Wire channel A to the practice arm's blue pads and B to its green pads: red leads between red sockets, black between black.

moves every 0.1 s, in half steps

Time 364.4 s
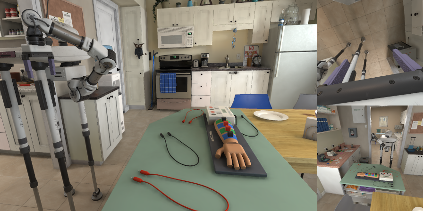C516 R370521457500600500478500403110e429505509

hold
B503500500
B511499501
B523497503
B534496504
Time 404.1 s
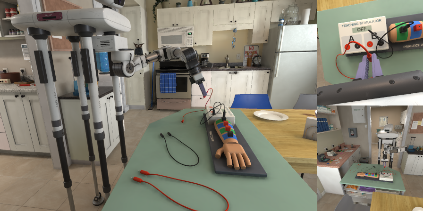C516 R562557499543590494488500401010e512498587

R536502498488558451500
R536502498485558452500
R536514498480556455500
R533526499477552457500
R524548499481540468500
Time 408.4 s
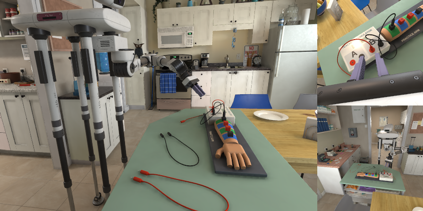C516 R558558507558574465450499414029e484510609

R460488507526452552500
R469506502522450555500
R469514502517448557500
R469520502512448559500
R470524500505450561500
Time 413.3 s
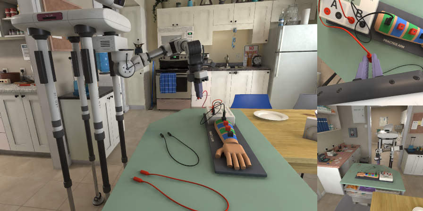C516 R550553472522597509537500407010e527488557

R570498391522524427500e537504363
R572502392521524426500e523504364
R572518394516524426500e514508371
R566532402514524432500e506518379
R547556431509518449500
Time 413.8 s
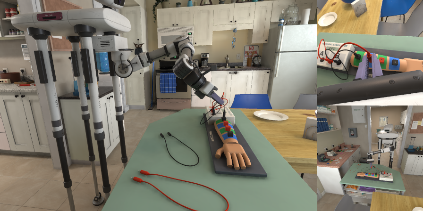C516 R568555444578562512516499401010e533490522

R529572462504510471500
R516566487501504487500
R507548499502502496500
R502524501
R499510502
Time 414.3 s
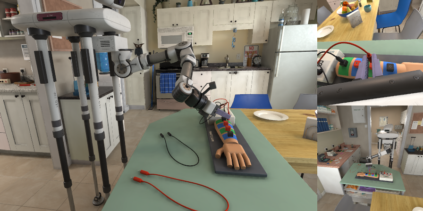C516 R572568439586550509511499401010e534498513

hold
hold
hold
hold
hold
R502510501
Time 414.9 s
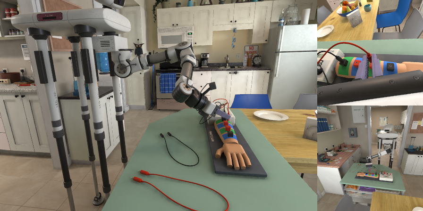C516 R572568439586550509511499401010e534498513

R502518501
R502516501
R501510498
R500508500
R500510500
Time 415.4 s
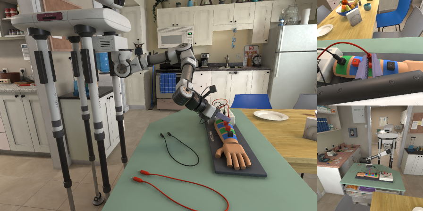C516 R572572439586550509511499401010e534500512

R500510500
R500510500
hold
hold
hold
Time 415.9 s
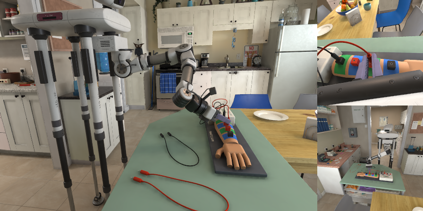C516 R572573439586550509511499401010e535501512

R500510500
R500518500
R500520500501500503500
R502520501500500504500
hold
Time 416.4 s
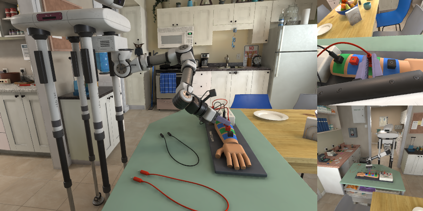C516 R572575439586550509511499401010e535502511

R502516501
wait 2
R499508502501500503500
R499502502
R499500502
R499500502499500502500
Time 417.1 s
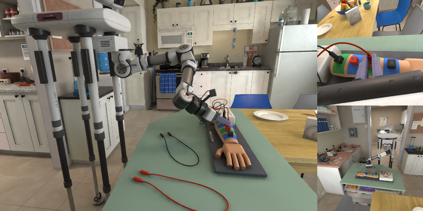C516 R572575439586550509511500401010e535502512

hold
hold
R497500501502500501516
hold
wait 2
R499500502500498500500
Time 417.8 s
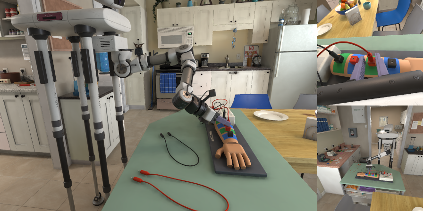C516 R572575439586550509510500401026e535502512

hold
hold
hold
R493486497
R481470494
R463448491500502504500
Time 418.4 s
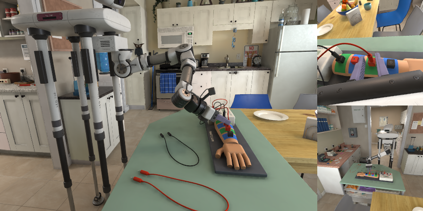C516 R570572438586550509511499401026e534500511

R446430488501504509503
R429420478500506515500e490456509
R415422466498510525500
R405446447497516542500
R401470432499520558500
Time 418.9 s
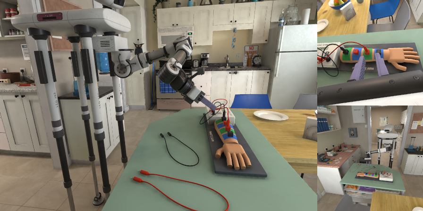C516 R551554431575566502503500400026e532490513

R399498422501524568500
R399514420504526571500
R400526418508526573500e504562445
R400534418511526572500e498572429
R400542418513526571500e487578414
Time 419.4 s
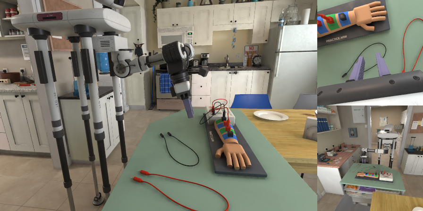C516 R525557410521598496481501402029e532502501

R401542421517526568500
R401542421519526567500
R402544423522526566500
R414550433521522557500
R427558441521518548500
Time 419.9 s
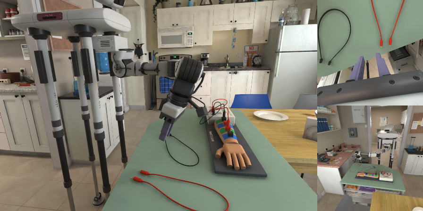C516 R500569391464592516459500409029e518520471

R449566456516514535500
R466570472510508522500
R486560487505504509500
R496544494501502503500
R502524496500500500500
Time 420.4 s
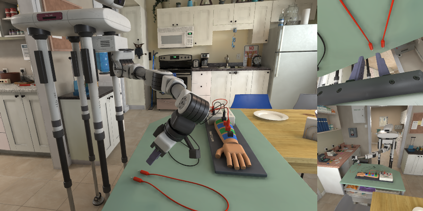C516 R491584384449582528451500413029e502529456

R501510498
hold
hold
R495508502
R489518506
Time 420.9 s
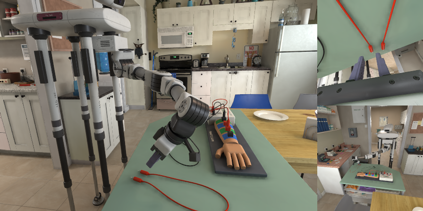C516 R491586384450582528452500412029e501530455

R480530511500498500500
R476538511
R476540511
R482534507
R489524506
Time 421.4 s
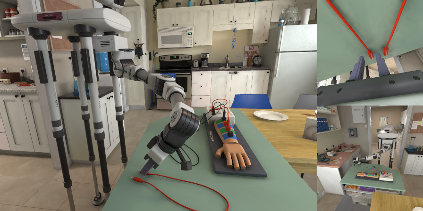C516 R485595387449582527452500412029e505536460

R495516502
R499506502
hold
R500500500500500500471
hold
R500500500
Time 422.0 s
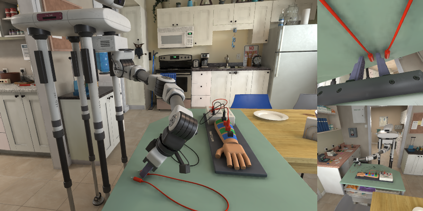C516 R485597387449582527452500412029e505537460

hold
hold
hold
hold
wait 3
R502486501
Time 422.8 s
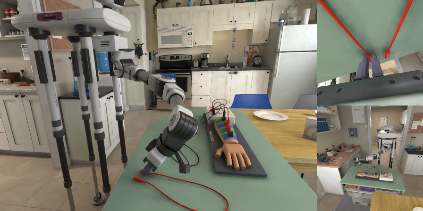C516 R485597387449582527452500412010e505537460

R503468503499500497500
R515440511497498492500
R528422521493496486500
R553416538488494477500
R572420555483492469500
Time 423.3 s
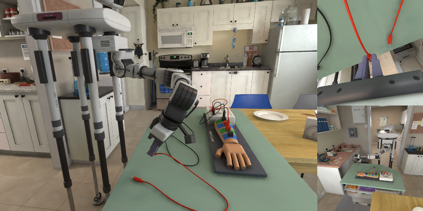C516 R493580393460590520455500411010e516528469

R587430566482492462500
R594442571481490457500
R596450571482490455500
R598452572481490453500
R599454573481490453500
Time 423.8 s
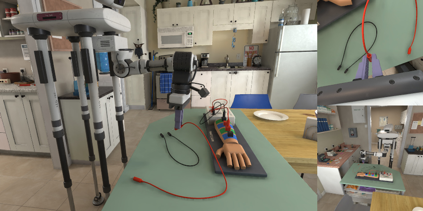C516 R518565411498600500463499407010e532513497

R600458575484488452500
R601462574484488452500
R601464574484488450500
R602468576486488451500e500464596
R604472577487488449500e496472592
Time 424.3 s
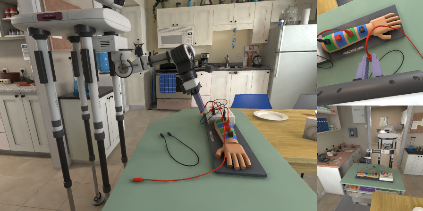C516 R544556431542590488473500404010e536500524

R607480576488488447500
R605490575488488447500
R599510573489490450500
R591532567491490455500
R565552547494492467500e503534529
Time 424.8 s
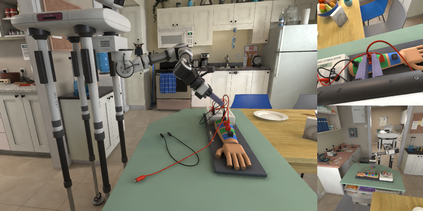C516 R570558450577562486483500402010e534498544

R538562527498496480500e507542509
R517554512e506534501
R505536504499500497500e504526500
R500518500e503514499
hold
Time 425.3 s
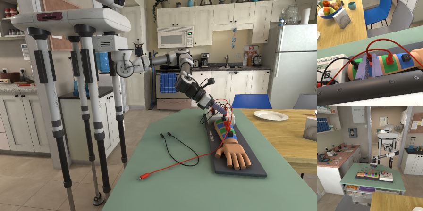C516 R573568452581557486483500401010e535506545

hold
hold
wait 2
R503506499
R505512498
R505512498
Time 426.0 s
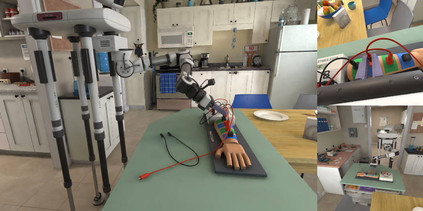C516 R574569452581557486483500401010e535506545

R503510499
R500510500
R500512500
R500514500
R500516500
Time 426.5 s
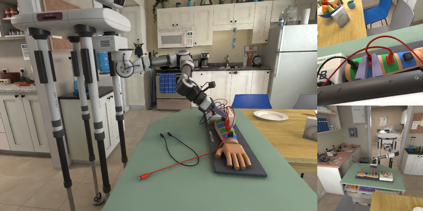C516 R574572452581557486483500401010e535508544

R500518500
R502520501
R502516501501500503500
hold
hold
